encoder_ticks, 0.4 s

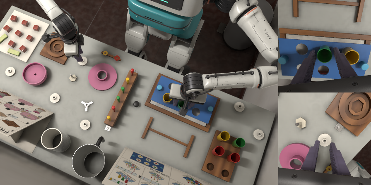R joints 101 62 -112 126 -93 77 -55, 361 -256 72, 0 0 -100, -89 -46 0, 28. L joints 85 58 -92 120 85 -86 75, 388 239 79, 0 1 -100, 22 -98 0, 48. Torso joints 369. Base. Camera 718 198 1185, -26 -12 -96, -40 92 -1
3198,2757,777,3479,992,2927,1427,28,3020,2708,1003,3416,3012,1064,2900,48,369,0,0,2048

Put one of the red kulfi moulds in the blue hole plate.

3198,2756,777,3479,993,2927,1428,28,3093,2750,1029,3357,3087,1006,2797,48,369,0,0,2048
